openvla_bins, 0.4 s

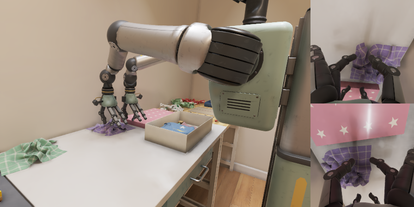R -151 82 1021, -4 98 20, 80 15 -58, 35, tips 0 -27 145, 23 102 130, 0 26 147, -23 103 129. L -245 97 898, -4 98 19, -85 -13 50, 28, tips 0 24 145, 23 -99 132, 0 -22 146, -23 -101 130. Base. Camera 352, 5 -98 -19

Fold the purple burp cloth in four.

124 143 134 130 128 128 71 128 128 128 128 128 128 128 128 128 128 128 128 126 146 135 129 112 124 51 128 127 128 128 127 127 128 130 129 128 128 127 128 128 128
